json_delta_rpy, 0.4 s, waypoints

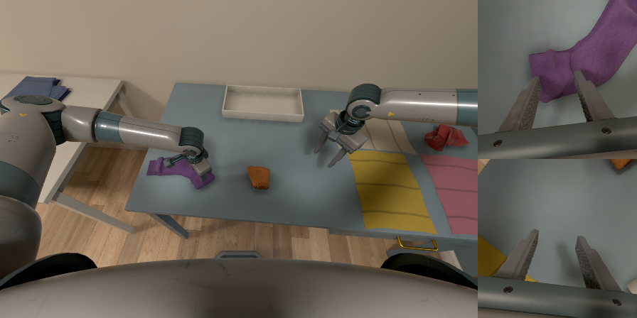R 503 -313 988, 1 0 -100, 84 55 1, 60. L 494 164 877, 12 9 -99, 76 64 15, 53. Base. Head 0 58. Camera 125 -1 1583, 53 0 -85, 0 -100 0

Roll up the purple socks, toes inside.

{"right": {"position": {"x": 0.0, "y": 0.1, "z": 0.0}}, "left": {"position": {"x": -6.2, "y": -4.9, "z": 2.2}, "rotation": {"roll": 1.0, "pitch": -1.1, "yaw": -0.1}}, "base": {"forward": 0.1, "left": 0.0, "turn_left": 0.0}, "head": {"pan": 0.1, "tilt": 0.0}}
